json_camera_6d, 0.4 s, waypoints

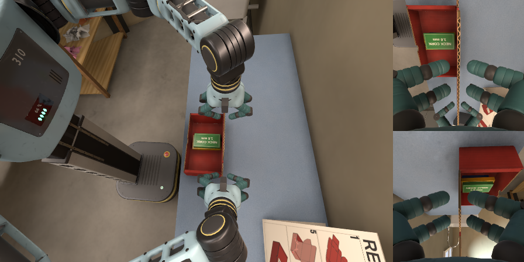R 75 137 511, 15 -21 97, -99 -5 14, 20, tips 19 -18 109, 19 18 109, -19 18 109, -19 -18 109. L 78 -49 494, 13 39 91, 99 3 -15, 19, tips 19 17 109, 19 -18 109, -19 -18 109, -19 18 109. Base. Camera 682, -12 -39 -91
{"right": {"position": [0.075, 0.137, 0.511], "rotation": [-0.017, 0.977, 0.214, -0.988, -0.049, 0.144], "gripper": 0.020, "thumb": [0.019, -0.018, 0.109], "index": [0.019, 0.018, 0.109], "middle": [-0.019, 0.018, 0.109], "ring": [-0.019, -0.018, 0.109]}, "left": {"position": [0.078, -0.049, 0.494], "rotation": [0.087, -0.921, 0.379, 0.988, 0.030, -0.155], "gripper": 0.019, "thumb": [0.019, 0.017, 0.109], "index": [0.019, -0.018, 0.109], "middle": [-0.019, -0.018, 0.109], "ring": [-0.019, 0.018, 0.109]}, "base": [0.000, 0.000, 0.000]}

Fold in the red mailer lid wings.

{"right": {"position": [0.079, 0.132, 0.534], "rotation": [-0.021, 0.976, 0.215, -0.988, -0.054, 0.146], "gripper": 0.005, "thumb": [0.019, -0.009, 0.109], "index": [0.019, 0.010, 0.109], "middle": [-0.019, 0.012, 0.109], "ring": [-0.019, -0.011, 0.109]}, "left": {"position": [0.082, -0.041, 0.512], "rotation": [0.079, -0.919, 0.386, 0.988, 0.020, -0.155], "gripper": 0.004, "thumb": [0.019, 0.009, 0.109], "index": [0.019, -0.010, 0.109], "middle": [-0.019, -0.010, 0.109], "ring": [-0.019, 0.010, 0.109]}, "base": [0.000, 0.000, 0.000]}
